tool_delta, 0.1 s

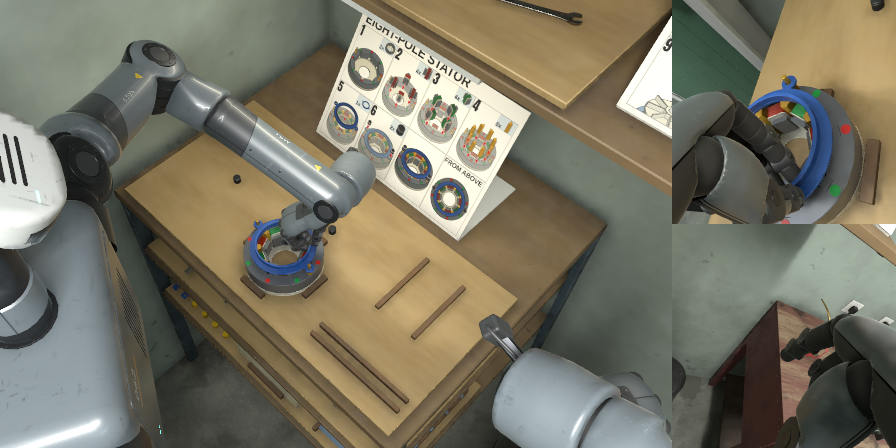R 252 705 240, 0 100 0, 95 0 31, 71, tips 17 -13 122, 29 105 124, 6 44 75, -13 40 67. L -58 1114 744, 14 99 -2, 99 -14 -2, 1, tips 17 -37 123, 24 -55 124, 6 -54 124, -14 -43 57. Base. Camera 1200, 0 82 57, 100 1 0

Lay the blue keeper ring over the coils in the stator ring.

R500500500t500500500i500500500m500500500r500500500 L500500501500500500504t500502500i500498500m500498500r500500500 B500500500
